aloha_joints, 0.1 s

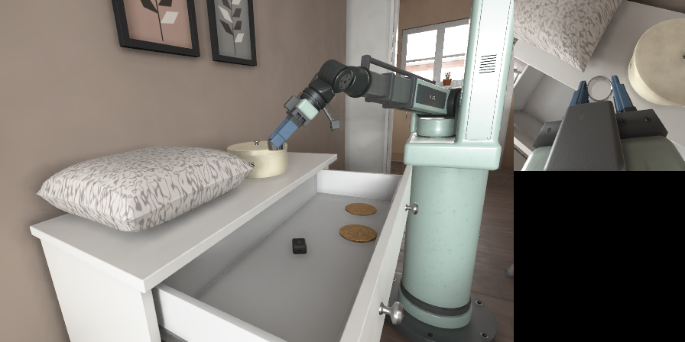R joints -70 99 106 91 -28 -61 40, 411 741 279, 59 42 -69, 58 -82 -1, 44. Camera 67 1358 377, 54 -81 -25, -84 -54 -7
[-1.227, 1.723, 0.106, 0.091, -0.490, -1.063, 0.707, 0.47]

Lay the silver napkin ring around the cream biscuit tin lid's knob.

[-1.142, 1.750, 0.094, 0.080, -0.363, -1.006, 0.506, 0.42]
